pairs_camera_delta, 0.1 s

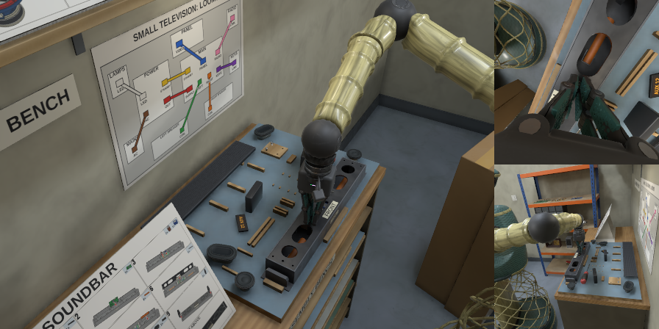R 166 124 1140, 1 78 62, -93 -22 29, 7. Base. Camera 897, -1 -78 -62

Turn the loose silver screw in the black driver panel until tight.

position x=+4 y=+2 z=-2 rotation rx=+0.6 ry=+20.1 rz=+15.7 grip=-7 | base forward=+0 left=+0 turn_left=+0.0
